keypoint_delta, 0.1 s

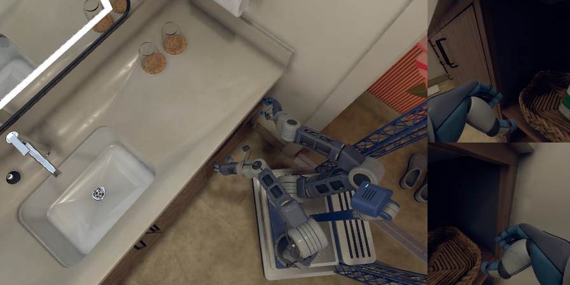R 228 1286 542, -64 72 29, 41 0 91, 43, tips 12 11 104, 18 67 105, 3 67 105, -10 68 102. L 37 1321 298, -28 77 57, 90 1 44, 44, tips 13 -11 104, 17 -68 105, 4 -67 105, -11 -68 102. Camera 1934, 0 96 28, 100 0 0

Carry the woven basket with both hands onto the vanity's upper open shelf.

done
